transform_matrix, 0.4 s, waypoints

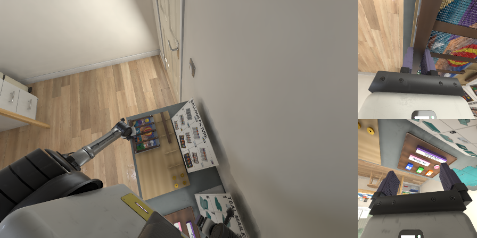R 74 -211 1077, -20 7 -98, -7 -100 -6, 94. L 209 440 870, 0 1 -100, 77 -64 0, 21. Base. Camera 206 31 1796, 30 20 -93, 56 -83 0
right matrix: 0.976 -0.068 -0.205 0.074 -0.054 -0.996 0.071 -0.211 -0.209 -0.059 -0.976 1.077; gripper: 0.094
left matrix: 0.636 0.772 0.002 0.209 0.772 -0.636 0.008 0.440 0.007 -0.004 -1.000 0.870; gripper: 0.021
base: 0.000 0.000 0.000

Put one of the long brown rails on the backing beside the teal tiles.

right matrix: 0.977 -0.068 -0.204 0.074 -0.054 -0.996 0.072 -0.210 -0.208 -0.059 -0.976 1.077
left matrix: 0.638 0.770 -0.002 0.209 0.770 -0.638 0.000 0.440 -0.001 -0.001 -1.000 0.864; gripper: 0.000
